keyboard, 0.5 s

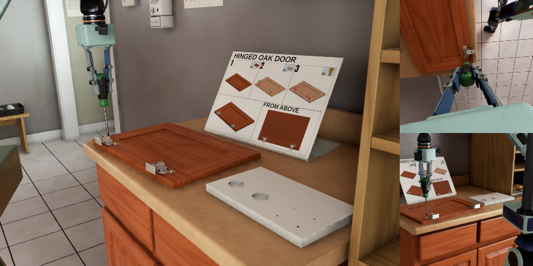R -302 187 1125, 2 100 -2, -71 0 -71, 31. Base. Camera 378, -1 29 96, 100 3 0

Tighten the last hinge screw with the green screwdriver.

> w2 i1 e62 l1 x8
